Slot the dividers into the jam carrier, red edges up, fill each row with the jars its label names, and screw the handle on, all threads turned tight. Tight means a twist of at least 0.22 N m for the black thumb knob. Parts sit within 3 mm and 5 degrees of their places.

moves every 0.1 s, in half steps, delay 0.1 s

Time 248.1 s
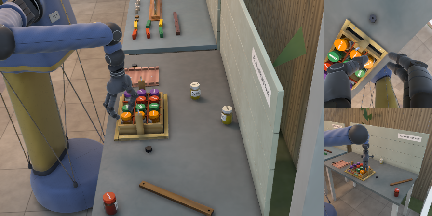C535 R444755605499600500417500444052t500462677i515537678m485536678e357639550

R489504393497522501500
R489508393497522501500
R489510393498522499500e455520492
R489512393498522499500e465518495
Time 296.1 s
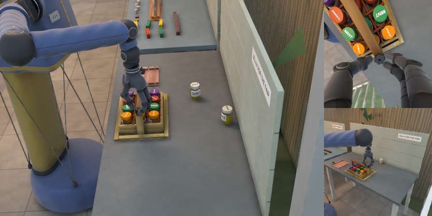C535 R459755613500600500584501446031t500474677i515528679m485526679e373646553

Ri500499499
R499498502500474500500e501492503
R499498502500436500500
R497498501498412499500e501492503
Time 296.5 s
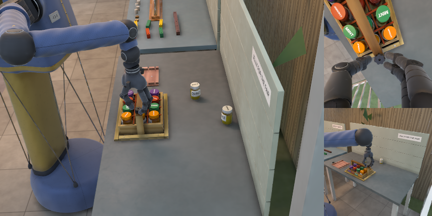C535 R459755613499600500591501459033t500472677i515527678m485527678e373645553

R498500499498406499500
R500500500500406500500e503490504
R500500500500406500500
R500496500500404500500
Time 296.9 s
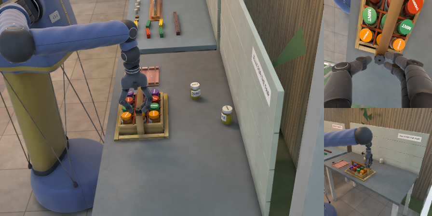C535 R459755612499600500596501529033t500472677i515527678m485527678e374643553

R499498502500404500500e503490504
R499500502500406500500
R499498502500406500500
R502498501500406500500e503490504
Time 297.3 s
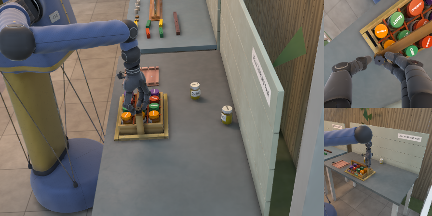C535 R460755612499600500553501585033t500472677i515527678m485527678e374641554

R502498501498406499500
R501498503498406499500
R501498503500406500500e503490504
R503500504500406500500
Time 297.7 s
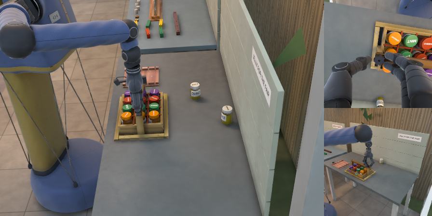C535 R460755612499600499484501599033t500472677i515527678m485527678e375640554

R502498505500406500500
R500498504500406500500e503488504
R500498504501404498500
R500498504501404498500
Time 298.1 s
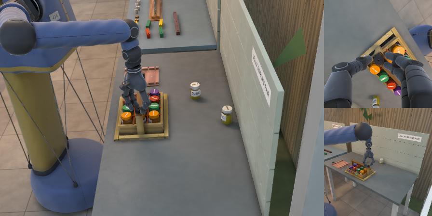C535 R461755612499600499423500563033t500472677i515527678m485527678e375637555

R498500504500406500500e503492504
R500500504498406499500
R499498506498406499500e501488503
R497498505500406500500
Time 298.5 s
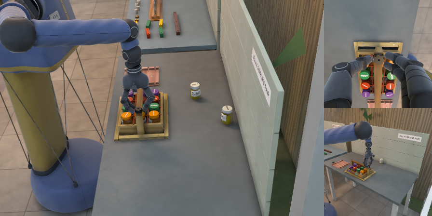C535 R461755613500600499400500496033t500472677i515527678m485527678e376635556

R498498504500406500500e499490502
R498500504500406500500
R497498505500406500500e500486504
R497498505500406500500t500505500i500495500m500496500
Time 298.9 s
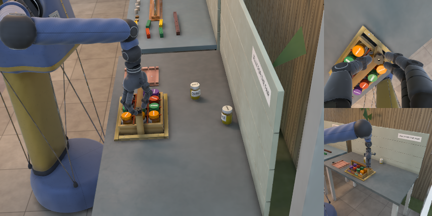C535 R461755613500600500428499431033t500472677i515527678m485527678e376633557

R498498504501406498500
R496500503500412500500t500505500i500495500m500496500e497490501
R496498503500446500500t500505500i500495500m500496500
R498496504500482500500t500505500i500499500m500496500
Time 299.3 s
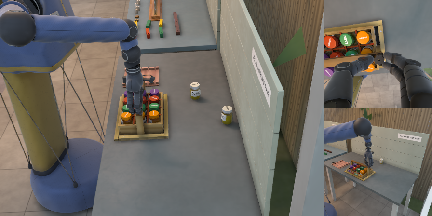C535 R460755613500600500485500401024t500477677i515524678m485523678e376630558

R499498502t500501500m500499500
R499498502500500500500t500504498i500495498m500498499
Rt500507497i500492498m500495498
R499498502500506500500i500493498
R501498503500540500500
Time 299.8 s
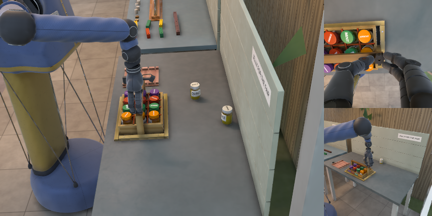C535 R460755613500600500489500401021t500478677i515523678m485522678e376630558

R501498503500576500500e501508498
R502498501500592500500t500508497i500493498m500494498
R502498501500594500500t500509497
R500498500500594500500t500510497i500492498m500493498e501512498
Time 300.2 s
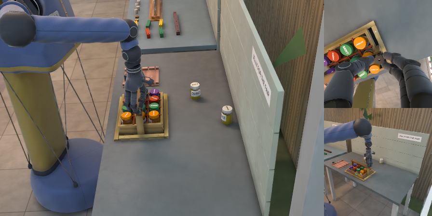C535 R461755613500600500444500417021t500479676i515522678m485522678e376632557

R500498500498594499500
R500498500498596499500
R498498499500596500500i500492497e499510497
R498498499500594500500
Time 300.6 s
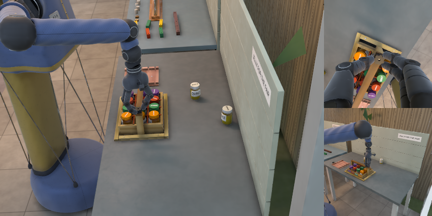C535 R461755613500600499403500475020t500479677i515522678m485522678e376635556

R498498499500594500500
R498498499500594500500e497510496
R496498500499594502500
R496498500499596502500
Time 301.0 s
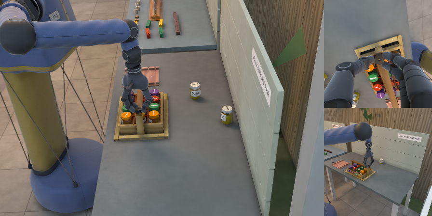C535 R461755612500600499411500545020t500479677i515522678m485522678e375637555

R496500500500596500500e494512495
R495498502500594500500
R495498502500594500500e498506499
R495498502500594500500
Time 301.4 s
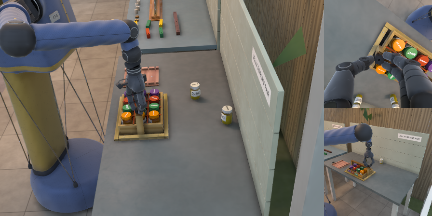C535 R461755612500600499463501593020t500479677i515522678m485521678e375639555

R494498504500594500500
R496500505500594500500e499510497
R496498505500594500500
R496498505500594500500e498506499
